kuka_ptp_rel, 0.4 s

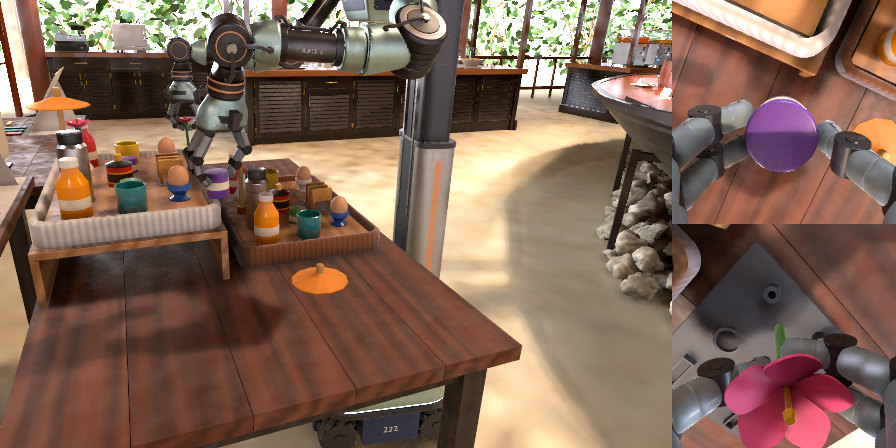R joints 31 -1 65 -1 -96 31, 579 -225 947, 0 0 -100, 87 -50 0, 3, tips 0 -13 129, 12 7 130, -12 7 130. L joints 6 50 86 63 -86 28, 472 472 1006, 14 -22 -96, -85 -52 0, 36, tips 0 27 145, 12 -26 147, -12 -26 147. Torso joints 890. Base. Camera 442 1364 1259, -19 -91 -37, -98 20 3

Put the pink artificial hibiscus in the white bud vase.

R: PTP_REL {A1 -0.06, A2 0.00, A3 0.12, A4 0.00, A5 -0.04, A6 0.00}
R: GRIP(0.0)
L: PTP_REL {A1 0.06, A2 -0.99, A3 -0.93, A4 -0.74, A5 0.21, A6 -2.02}
L: GRIP(21.4)
